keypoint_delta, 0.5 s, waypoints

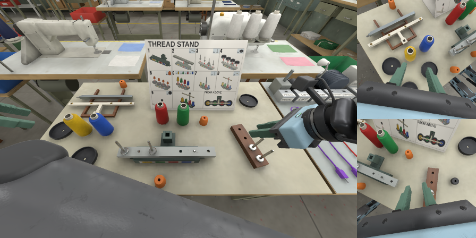R 235 301 183, -28 87 41, 83 0 56, 28. L -432 266 203, 34 87 36, 71 1 -70, 50. Base. Head 17 53. Camera 1218, 0 80 60, 100 0 0

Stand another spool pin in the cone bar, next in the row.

R545523500505499506508499501 L500499500 B500500500
